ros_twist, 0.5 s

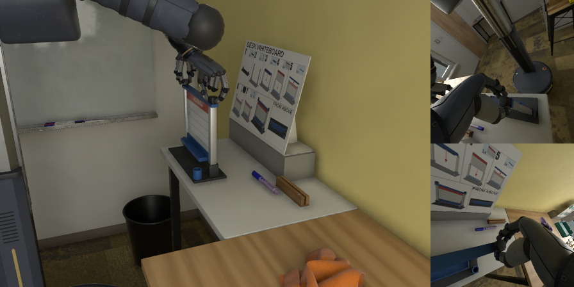R 479 -92 262, 0 1 -100, 74 -68 0, 20, tips 14 29 124, 24 64 126, 6 64 125, -10 42 56, -22 42 51. L 490 164 263, 0 0 -100, 87 50 0, 21, tips 15 -30 124, 24 -66 125, 6 -66 125, -10 -42 56, -22 -42 51. Camera 19 -1165 571, 37 85 -36, 92 -40 0

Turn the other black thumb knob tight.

right_twist: {linear: {x: -0.001, y: 0.000, z: 0.000}, angular: {x: 0.00, y: 0.00, z: -0.04}}
right_gripper: {position: 0.005}
right_thumb: {thumb_x: 0.002, thumb_y: -0.001, thumb_z: 0.000}
right_index: {index_x: -0.001, index_y: -0.003, index_z: -0.002}
right_middle: {middle_x: 0.000, middle_y: 0.000, middle_z: 0.000}
right_ring: {ring_x: 0.000, ring_y: 0.000, ring_z: 0.000}
right_little: {little_x: 0.000, little_y: 0.000, little_z: 0.000}
left_twist: {linear: {x: 0.000, y: 0.000, z: -0.001}, angular: {x: -0.01, y: 0.00, z: 0.00}}
left_gripper: {position: 0.006}
left_thumb: {thumb_x: 0.000, thumb_y: 0.000, thumb_z: 0.000}
left_index: {index_x: 0.000, index_y: 0.000, index_z: 0.000}
left_middle: {middle_x: 0.000, middle_y: 0.000, middle_z: 0.000}
left_ring: {ring_x: 0.000, ring_y: 0.000, ring_z: 0.000}
left_little: {little_x: 0.000, little_y: 0.000, little_z: 0.000}
